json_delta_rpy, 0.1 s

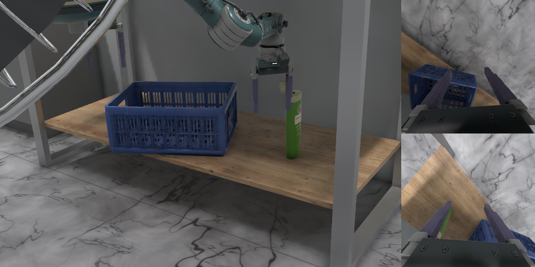R 115 -485 226, 0 0 -100, 0 100 0, 80. L 237 -47 356, 0 0 -100, 0 100 0, 80. Camera -1145 -139 682, 92 -11 -38, -14 -99 -6

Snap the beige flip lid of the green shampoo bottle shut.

{"right": {"position": {"x": 0.0, "y": 0.0, "z": -7.9}}, "left": {"position": {"x": -0.1, "y": 0.0, "z": -8.8}}}
